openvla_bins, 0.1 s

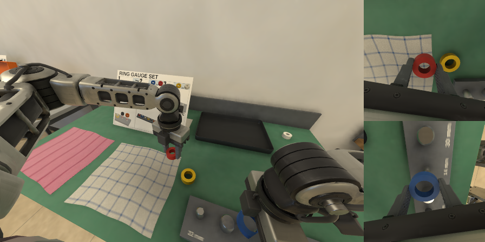R 160 233 279, 0 80 59, -15 59 -80, 54. L -35 111 434, 0 81 59, 84 32 -44, 42. Base. Camera 430, 0 -81 -59

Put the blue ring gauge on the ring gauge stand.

118 128 130 128 128 128 102 128 128 128 128 128 128 74 128 128 128
